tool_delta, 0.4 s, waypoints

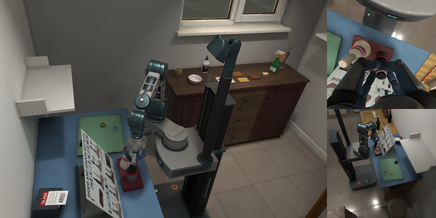R -54 1030 939, -1 100 0, -11 0 -99, 28, tips 0 -14 157, 8 0 157, 0 34 157, -35 0 157. Base. Camera 1211, 5 60 80, 100 -8 0

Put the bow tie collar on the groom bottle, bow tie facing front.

R500500510500501500485t500504498i493500496m501494498r508500497 B500500500
